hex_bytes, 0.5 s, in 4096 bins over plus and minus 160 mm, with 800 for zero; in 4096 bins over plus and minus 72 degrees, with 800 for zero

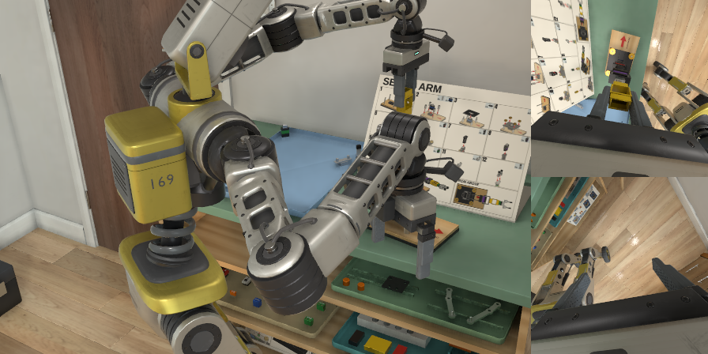R 182 627 912, 0 100 0, 44 0 -90, 110. L 274 549 1384, 0 100 0, -67 0 -74, 32. Base. Camera 876, -3 46 89, 100 6 0

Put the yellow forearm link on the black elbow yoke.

8008008008008008000007FD8008887FB7FC800D18800800800
